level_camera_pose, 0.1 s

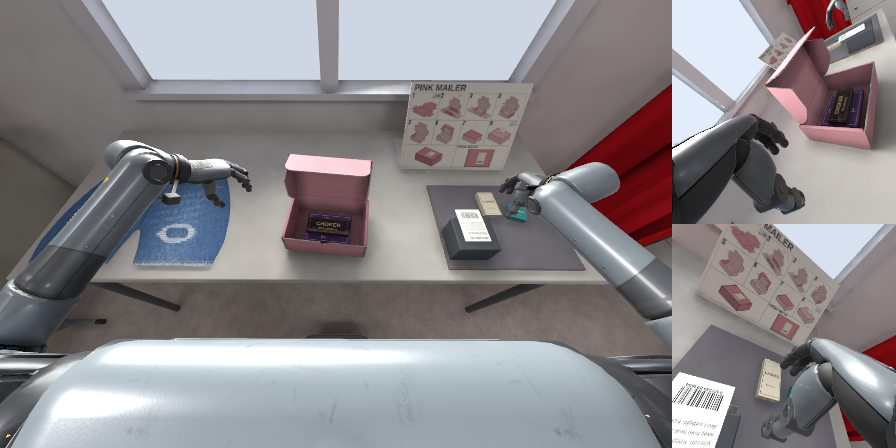R 512 531 407, 0 100 1, 31 -1 95, 75, tips 16 1 124, 28 92 125, 6 92 124, -17 92 121. L -283 484 394, 6 100 6, -72 8 -69, 64, tips 17 -7 124, 27 -87 125, 6 -87 125, -16 -87 121. Base. Camera 668, 0 85 52, 100 0 0
R628633352500600501531499595075t500500500i500500500m500500500r500500500 L429621349506600506428508431064t500500500i500500500m500500500r500500500 B500500500

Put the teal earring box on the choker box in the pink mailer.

R642634357501600502535497593076m500501500
